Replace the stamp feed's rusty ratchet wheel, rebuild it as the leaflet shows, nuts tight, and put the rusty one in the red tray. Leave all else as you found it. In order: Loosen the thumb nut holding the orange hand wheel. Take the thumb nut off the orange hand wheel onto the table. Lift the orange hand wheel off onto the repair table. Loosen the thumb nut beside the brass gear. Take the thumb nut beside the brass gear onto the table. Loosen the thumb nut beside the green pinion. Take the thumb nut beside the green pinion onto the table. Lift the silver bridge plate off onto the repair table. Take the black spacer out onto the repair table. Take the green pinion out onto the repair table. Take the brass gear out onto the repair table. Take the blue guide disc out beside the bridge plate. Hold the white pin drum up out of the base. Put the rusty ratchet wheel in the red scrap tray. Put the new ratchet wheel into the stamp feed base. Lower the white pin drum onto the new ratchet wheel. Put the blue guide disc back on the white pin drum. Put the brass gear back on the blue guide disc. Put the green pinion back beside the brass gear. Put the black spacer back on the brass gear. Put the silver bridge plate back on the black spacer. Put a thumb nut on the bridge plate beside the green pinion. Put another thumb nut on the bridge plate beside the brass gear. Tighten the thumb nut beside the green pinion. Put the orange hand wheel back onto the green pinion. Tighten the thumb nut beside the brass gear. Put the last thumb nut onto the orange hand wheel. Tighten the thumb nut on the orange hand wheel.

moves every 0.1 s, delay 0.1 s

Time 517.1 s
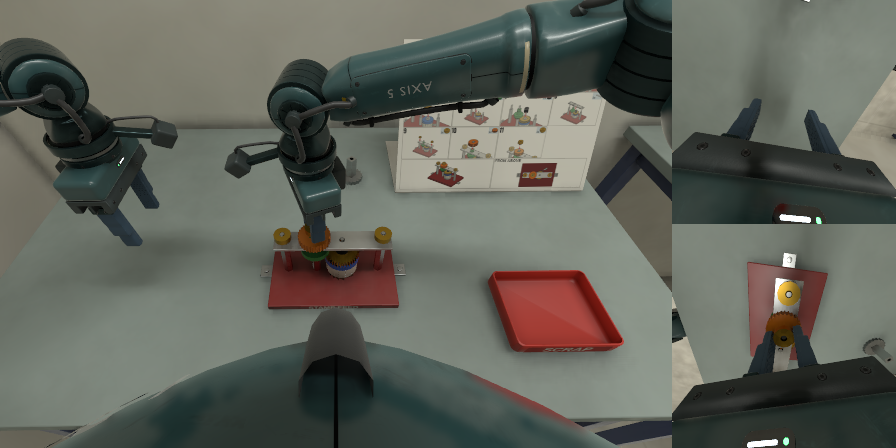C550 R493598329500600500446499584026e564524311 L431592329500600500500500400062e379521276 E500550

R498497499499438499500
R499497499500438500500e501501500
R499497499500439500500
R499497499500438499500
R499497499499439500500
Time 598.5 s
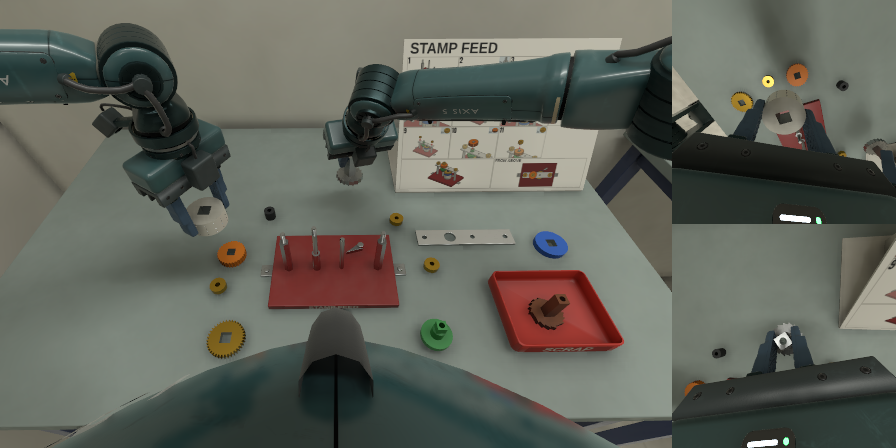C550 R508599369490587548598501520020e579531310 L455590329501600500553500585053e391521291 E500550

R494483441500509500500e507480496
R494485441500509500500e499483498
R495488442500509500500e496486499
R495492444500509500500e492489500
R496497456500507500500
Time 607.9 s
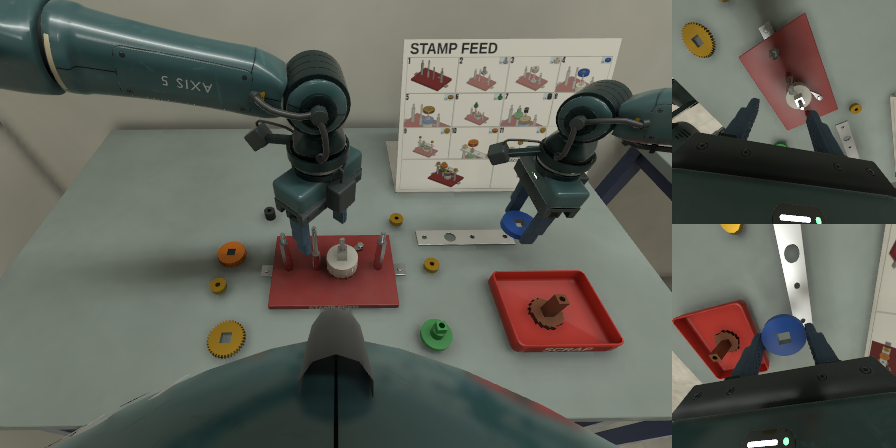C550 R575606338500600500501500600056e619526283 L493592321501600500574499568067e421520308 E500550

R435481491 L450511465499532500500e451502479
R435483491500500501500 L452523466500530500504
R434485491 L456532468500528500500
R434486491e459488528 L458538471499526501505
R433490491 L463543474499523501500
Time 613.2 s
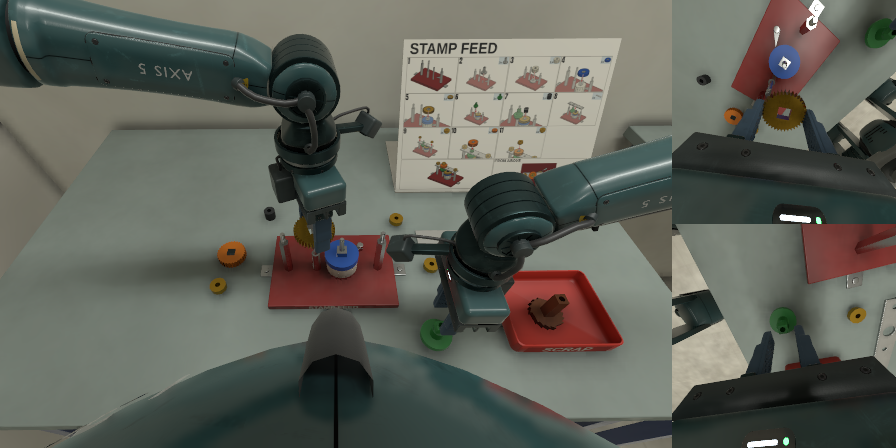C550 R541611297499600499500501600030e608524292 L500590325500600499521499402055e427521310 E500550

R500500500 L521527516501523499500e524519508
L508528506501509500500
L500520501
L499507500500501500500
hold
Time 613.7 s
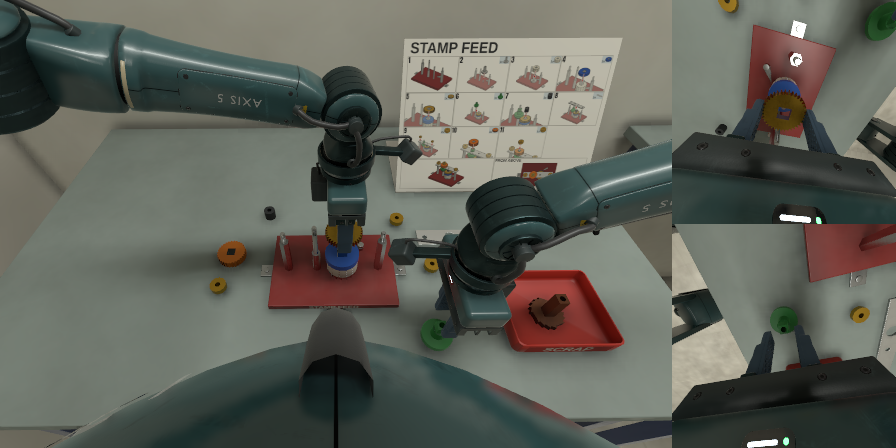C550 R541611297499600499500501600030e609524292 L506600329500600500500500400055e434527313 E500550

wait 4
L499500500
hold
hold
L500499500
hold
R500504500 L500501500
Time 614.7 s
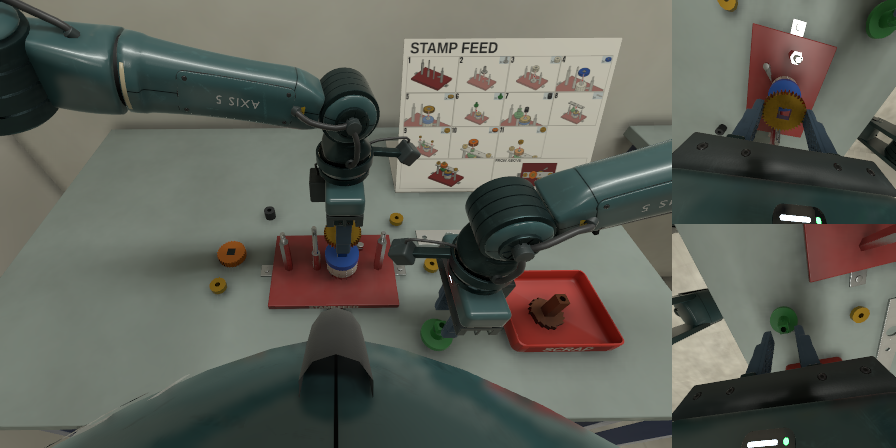C550 R541611298499600499500501600030e609524292 L505600329500600500500500400055e434527313 E500550

R500511499 L500504500
R500515499 L499509500
R500516500501500500500 L500514500
R500512500 L500516499
R500506499 L500516499
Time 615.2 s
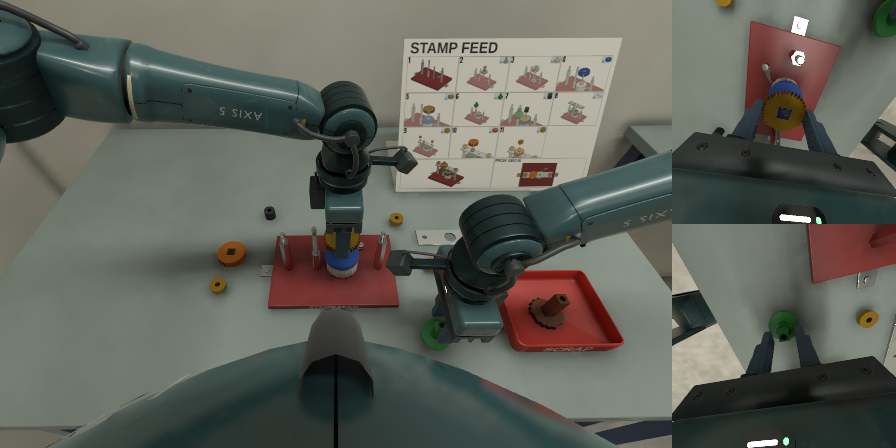C550 R541618297499600500500500600030e608528294 L505606329500600500500500400055e435530313 E500550

L500513500
R500500500 L500509500
L500507500
L500508500
L500508500
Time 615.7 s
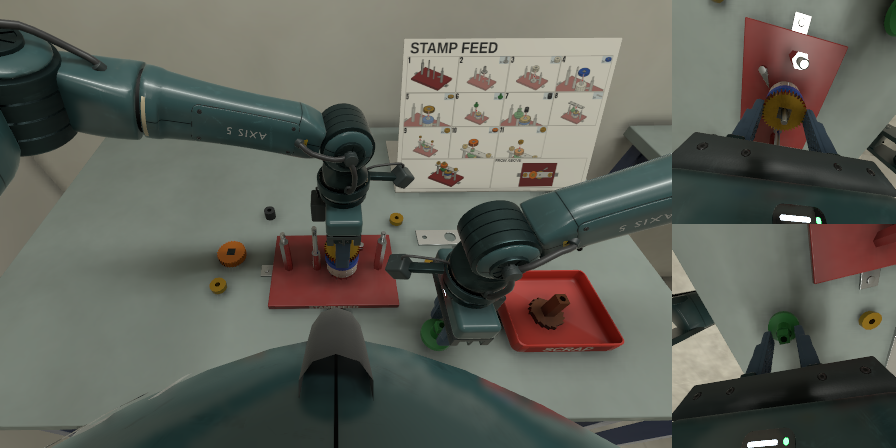C550 R541618297499600500500500600030e607528294 L505611329500600500500500400055e435533313 E500550

hold
hold
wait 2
R500500500500500500477 L500501500500499500511
hold
L500500500500500500500
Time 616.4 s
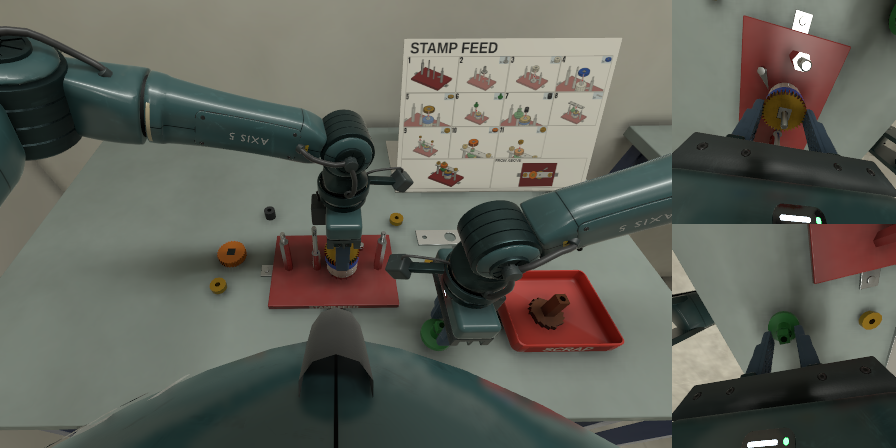C550 R541618297499600500500500600023e607528294 L505612329500600500501500400063e435534313 E500550

hold
hold
hold
L500493500
L499481500
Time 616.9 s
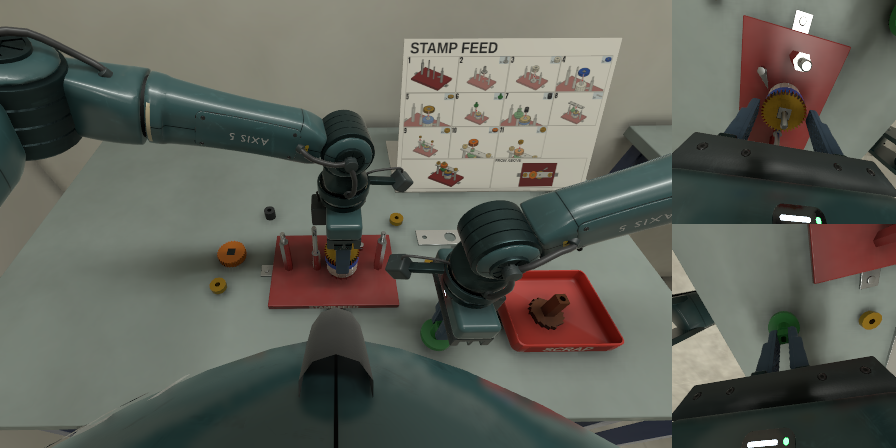C550 R541618297499600500500500600013e607528294 L505611329500600500500500400066e435534313 E500550

R499494500 L497466503
R498483501 L492452508
R491471506 L482452516500500500492
R481462513 L471466526
R470459520 L462489534499500500488
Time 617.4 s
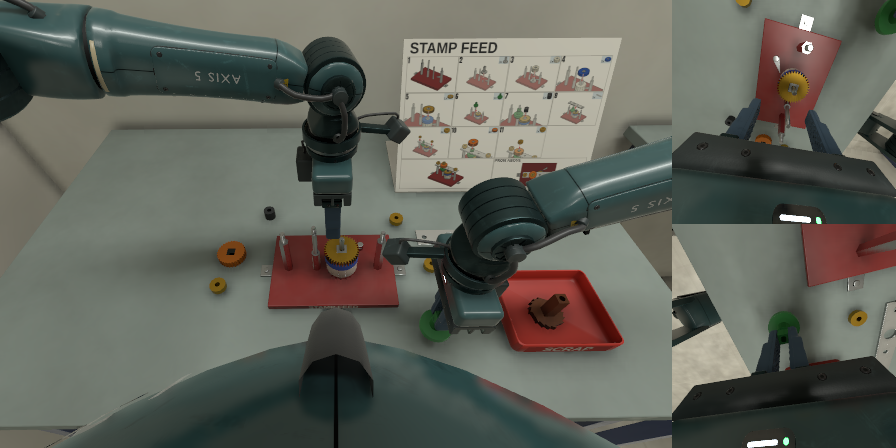C550 R538609299499600500500500600013e607525294 L500592334500600500500500400059e430525312 E500550

R463461525 L458511538
R460465527 L458528538500500500494
R458469528 L460536536
R456472529 L463541532501500501495e492520499
R455475530 L466544530e498523501
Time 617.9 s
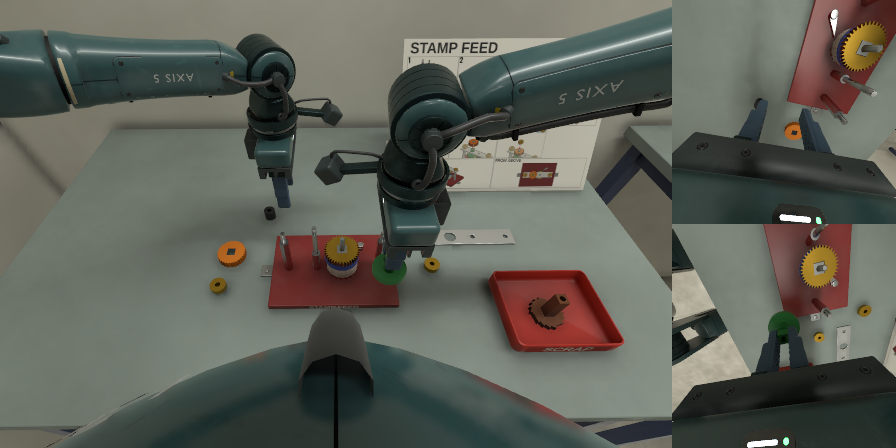C550 R516589314500600499500501600013e588514303 L478604354501600499500499400040e419533310 E500550

R454479530 L472541525e501522501
R454484530500501500500 L481533517500500500500
R461492526 L490521509
R473502519 L496509503
R485507511 L500502501501500500497
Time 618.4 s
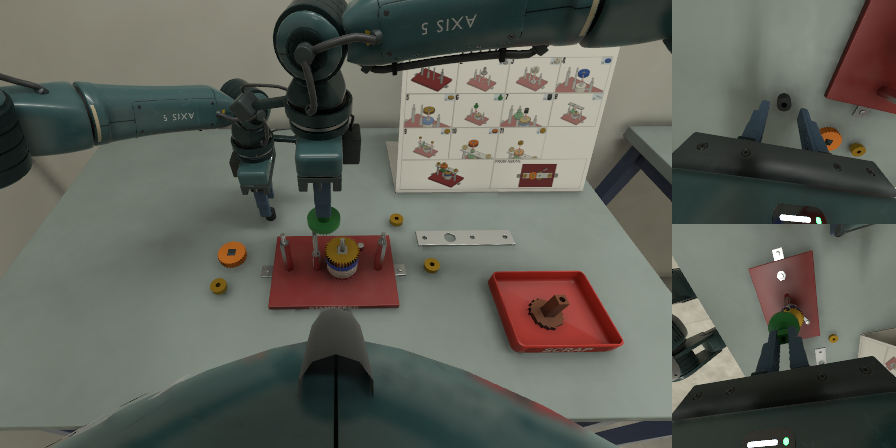C550 R495583328500600499501501600013e567515309 L469619363500600499500499400040e420541310 E500550

hold
R499501501 L501499500500500500500
hold
hold
L500500500
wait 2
R500503500 L500507499
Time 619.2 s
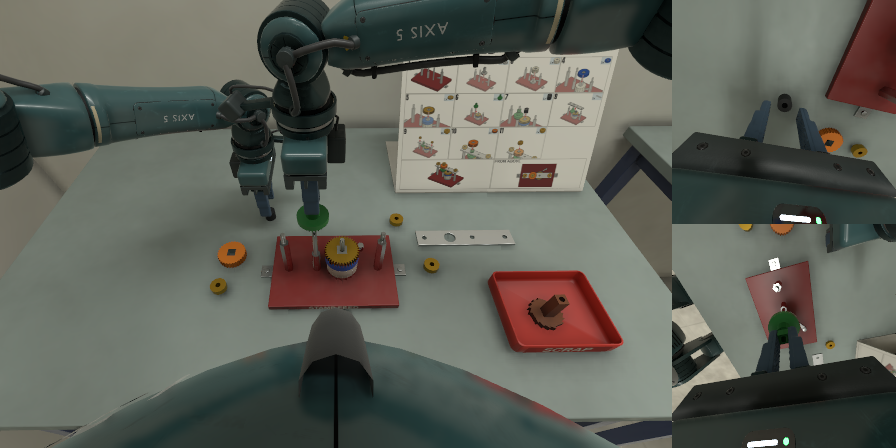C550 R493584329499600499501501600013e565516309 L469619363501600500500500400037e420541310 E500550

R500507499 L501515499
R500508499 L501518499
R500506499 L500516500
R500505500 L500510500
R500505500
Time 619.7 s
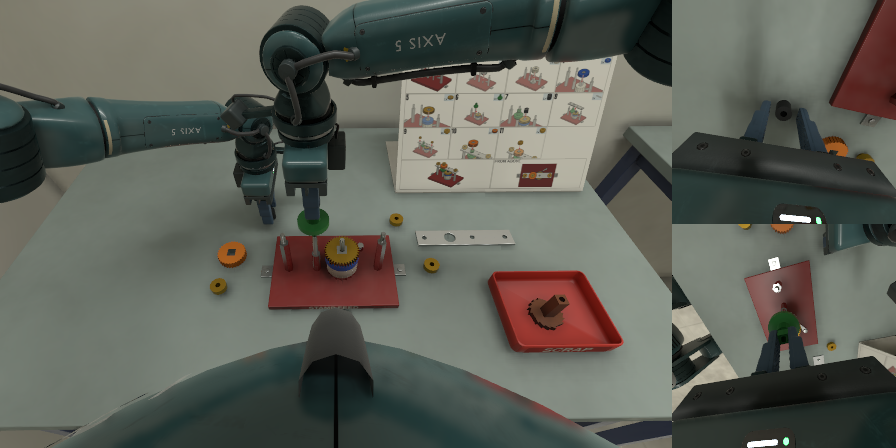C550 R493587329499600499501501600013e565517310 L469626362501600499500499400037e422545310 E500550

R500503500
hold
hold
hold
hold
R500510500
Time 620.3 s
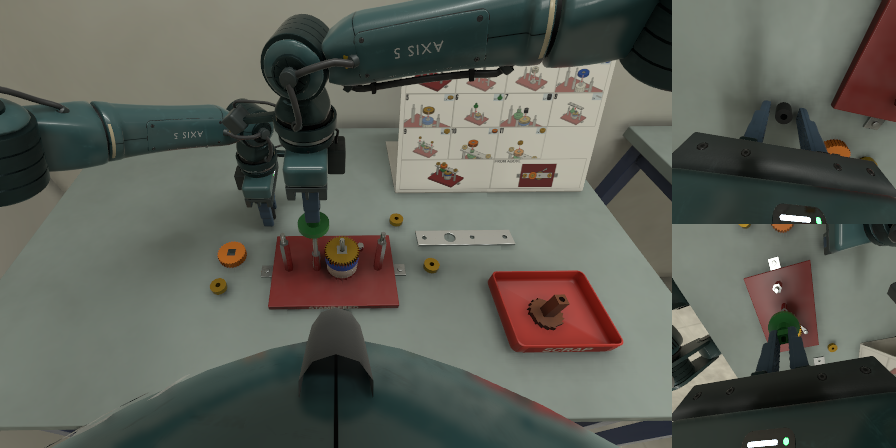C550 R493588329499600499501501600013e565518310 L469627362501600500500500400037e422545310 E500550

R500521500
R500529500500499500500
R500530499
R500526500e497510502
R500519500501500501511 L500500500500500500474
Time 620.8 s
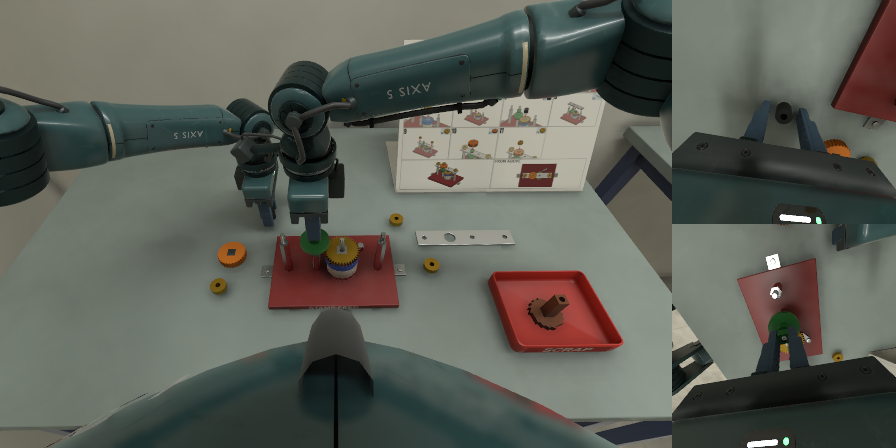C550 R494600329500600499500501600013e564523311 L469626362501600500500500400037e422545310 E500550

R500510500
R500503499500500500500
hold
hold
hold
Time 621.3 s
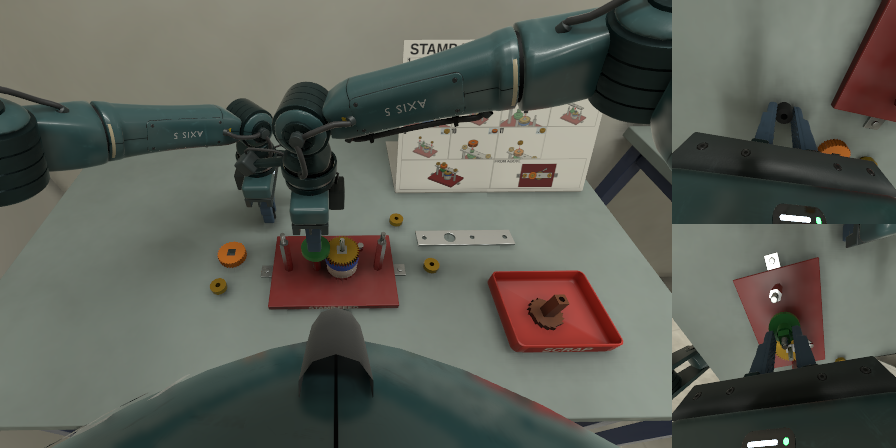C550 R493604329499600500500500600024e563525311 L469626363501600500500500400021e422545310 E500550

R500497500
R500486501
R502472501500500500503
R512462504
R526460507500500500505 L500498499
R544477512 L501487499
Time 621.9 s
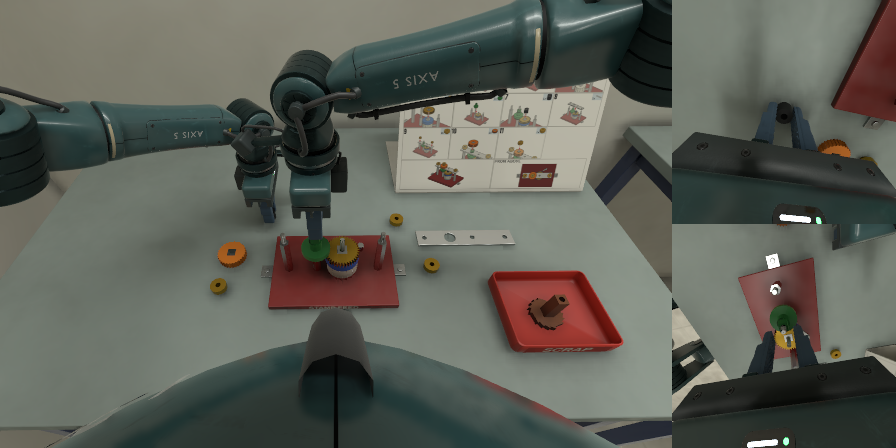C550 R497591330499600500500500600031e569518309 L469626362501600500500500400021e422545310 E500550

R557499515499500500505 L503473497
R562518516 L512459491
R561526516500500499504e543511487 L522451482
R559532515 L531451473
R557533515500500500505 L536458467
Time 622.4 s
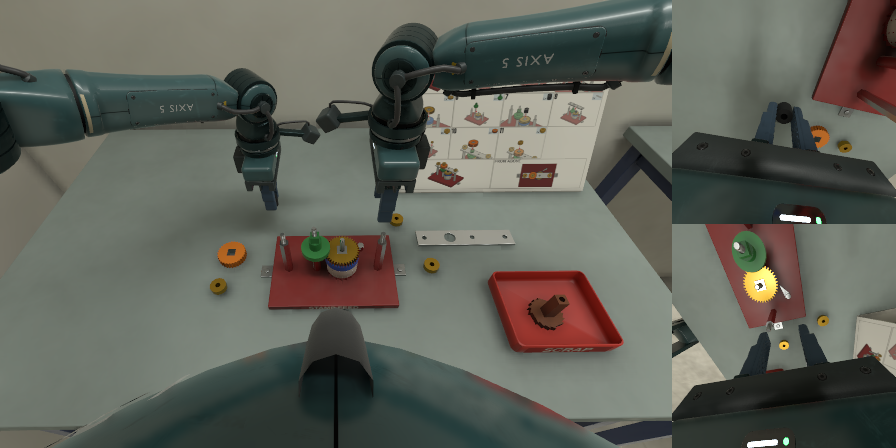C550 R526595337499600500500500600041e593521303 L475608357500600500500500400021e419534310 E500550

R557537515 L541465463e513475502
R556538515500501499504 L544471461
R553539514500500499500 L545479460
R550538514 L544487460
R541532511 L535499469
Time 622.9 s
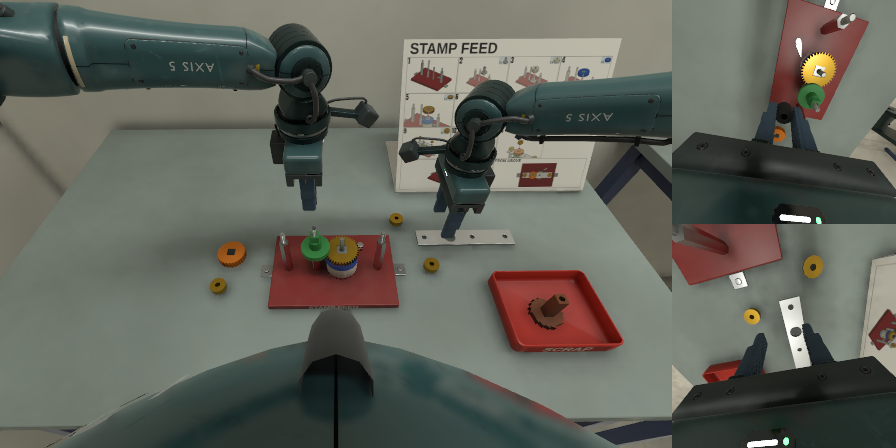C550 R553613344499600499500501600050e604530297 L495593339500600500500500400021e426525311 E500550

R529523508 L522508480
R515512504 L510509490
R505503502500500500503 L503504497
R500499500
hold
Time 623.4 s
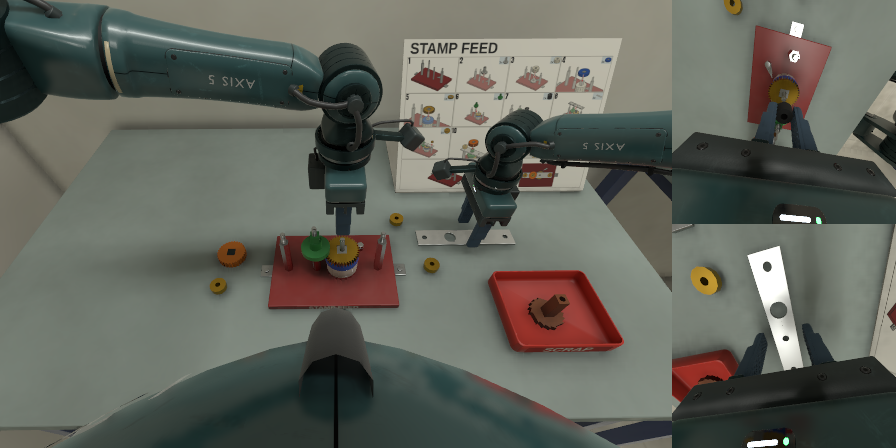C550 R566623348499600499500501600053e608536294 L505594329500600500500500400021e433525312 E500550

R499500500
hold
hold
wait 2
R500509500 L500507500
R499516500 L500514500
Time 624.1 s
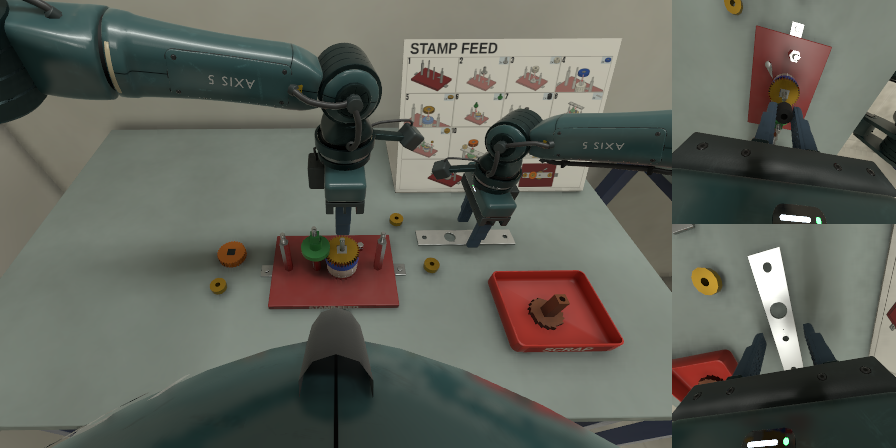C550 R566623348499600499500501600053e608536294 L505594329500600500500500400021e433525312 E500550

R500513499e496503504 L500517500
R500505500 L500516500
L500512499
R500501500 L500508499
L501506500
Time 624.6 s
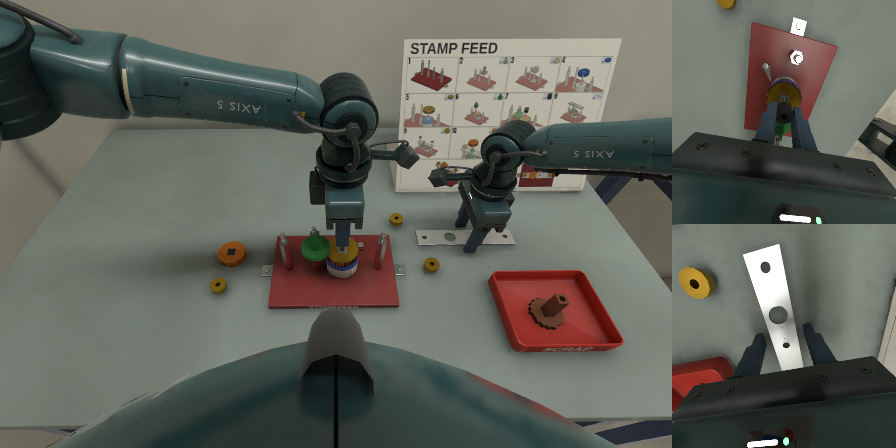C550 R566627348499600499500501600053e607537295 L505602329500600500500500400021e434529313 E500550

L500505500
L500503500
hold
hold
L500507500
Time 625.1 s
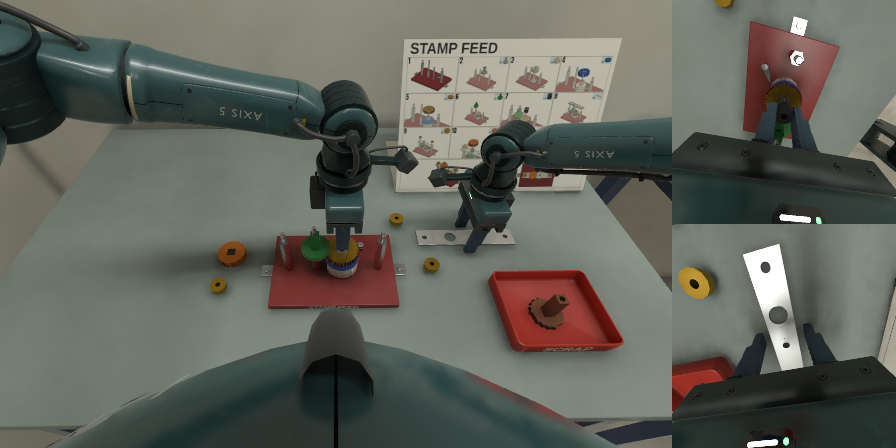C550 R566627348499600500500500600053e607537295 L505604329500600500500500400021e434530313 E500550

L500514500
L500515500
R500501500500501500472 L500511500500500500511
L500506500
hold
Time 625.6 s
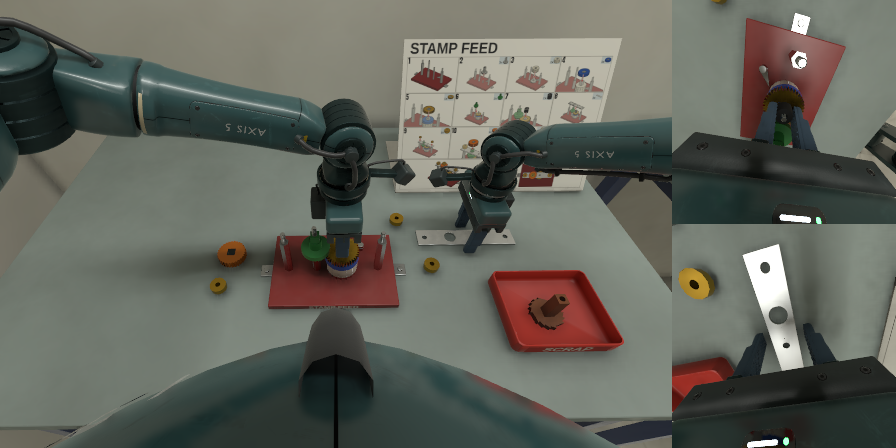C550 R566627348499600500501500600044e607537295 L505609329500600500500500400030e435533313 E500550

hold
L500500500
hold
R500498499 L500498500
R498487499 L500486500
R494472499 L498471500500498500500
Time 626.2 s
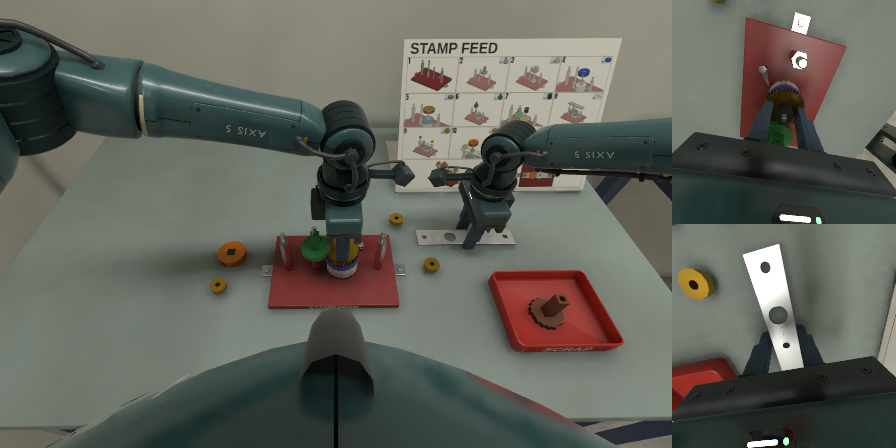C550 R566627347499600499501501600035e608537295 L505609328500600500500500400032e434532313 E500550

R480458495 L491455499500493500500
R467452491 L480449496500486500504e477469491
R455455487 L463464494500475500500e464475487
R448461485 L449488491499466500503e453486483
R443468484 L443513490499461500500
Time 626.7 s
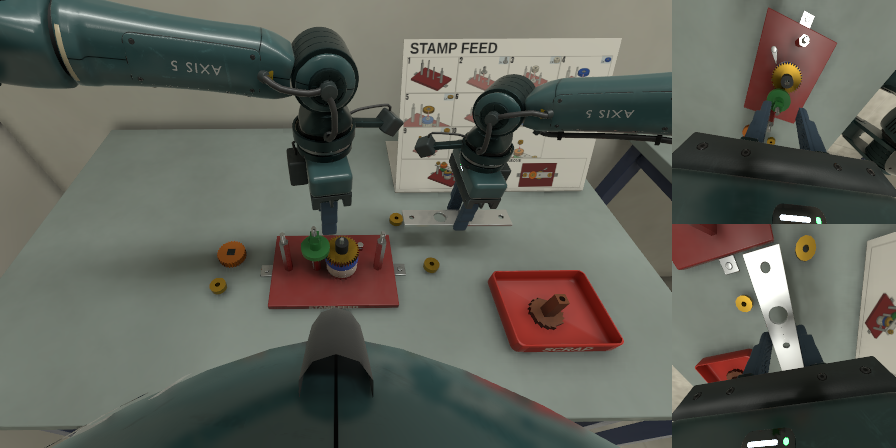C550 R550606343499600500501500600035e603526297 L494589327500600500527500404038e419520308 E500550

R440472483 L442528490500461500500
R439477482e462484517 L445539490500462500500
R439480482 L448543490499464500504
R438486482 L451545491499466500500
R440492482 L455544491500469501500
